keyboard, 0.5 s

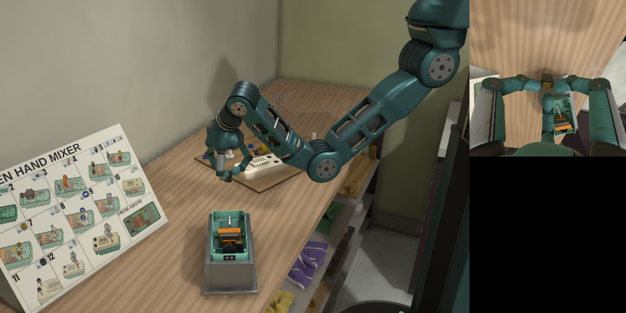R -27 553 993, 4 100 4, 72 0 -69, 18, tips 0 -21 136, 16 9 136, -10 6 132. Base. Camera 702, -1 45 89, 100 1 0

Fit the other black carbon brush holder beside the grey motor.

> a16 r1 s117 i1 q13 x15 thumb 0 1 -1 index 0 0 1
